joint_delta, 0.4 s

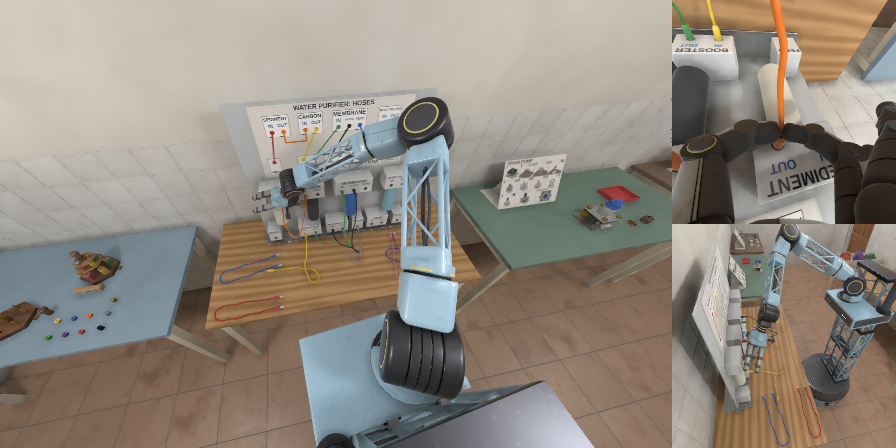R joints 29 60 62 110 -106 36 9, 802 226 1144, 51 24 -83, 0 96 27, 0, tips 0 -16 158, 30 113 166, 0 7 160, -30 114 166. Torso joints 746. Base. Head -16 50. Camera 11 182 1893, 62 -18 -76, -28 -96 0

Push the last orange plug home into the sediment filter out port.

R501497499503496500504515t500492500i500510492m500514500r500510492 B500500500
